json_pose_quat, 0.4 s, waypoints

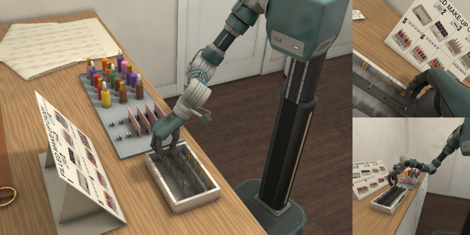R 574 -55 93, 2 -3 -100, 97 -25 3, 14, tips 15 32 125, 24 61 126, 6 61 125, -10 40 66, -22 39 60. Base. Camera 1141 661 913, -52 -61 -60, -77 64 2
{"arm": {"position": [0.574, -0.055, 0.093], "rotation": [0.017, 0.790, 0.613, 0.001], "gripper": 0.014, "thumb": [0.015, 0.032, 0.125], "index": [0.024, 0.061, 0.126], "middle": [0.006, 0.061, 0.125], "ring": [-0.010, 0.040, 0.066], "little": [-0.022, 0.039, 0.060]}, "base": [0.000, 0.000, 0.000]}

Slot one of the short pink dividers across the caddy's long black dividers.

{"arm": {"position": [0.546, -0.212, 0.094], "rotation": [0.006, 0.792, 0.610, 0.000], "little": [-0.021, 0.039, 0.060]}}
